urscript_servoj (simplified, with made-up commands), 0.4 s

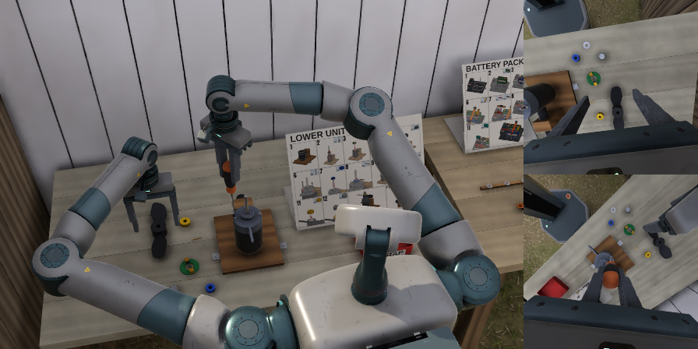R joints 117 -7 -93 67 -63 95 -51, 569 163 1171, 0 0 -100, 82 58 -1, 29. L joints 102 57 -93 102 -82 96 -141, 590 374 1028, 0 0 -100, 9 100 0, 99. Torso joints 685. Camera -557 356 2287, 69 -17 -70, -27 -96 -3
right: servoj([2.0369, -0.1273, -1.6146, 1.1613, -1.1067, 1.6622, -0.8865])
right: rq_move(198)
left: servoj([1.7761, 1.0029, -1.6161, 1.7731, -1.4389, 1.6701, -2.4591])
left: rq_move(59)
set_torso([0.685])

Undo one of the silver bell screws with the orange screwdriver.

right: servoj([2.1272, -0.1288, -1.7536, 1.1817, -0.9750, 1.5600, 0.1164])
right: rq_move(255)
